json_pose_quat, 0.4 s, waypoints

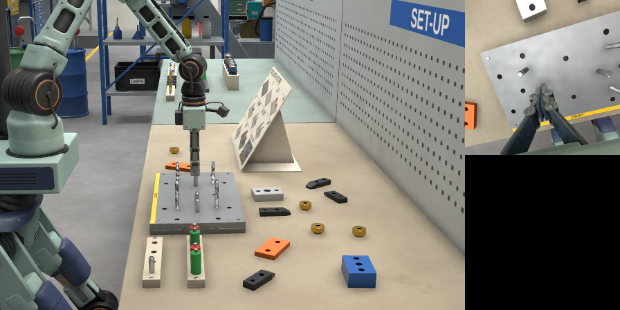R 418 128 82, 1 1 -100, 2 -100 -1, 0. Base. Camera 417 -1542 630, 6 95 -29, 100 -6 1
{"arm": {"position": [0.418, 0.128, 0.082], "rotation": [0.005, -1.000, -0.007, -0.006], "gripper": 0.000}, "base": [0.000, 0.000, 0.000]}

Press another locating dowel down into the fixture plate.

{"arm": {"position": [0.418, 0.128, 0.088], "rotation": [0.001, -1.000, -0.010, 0.001]}}
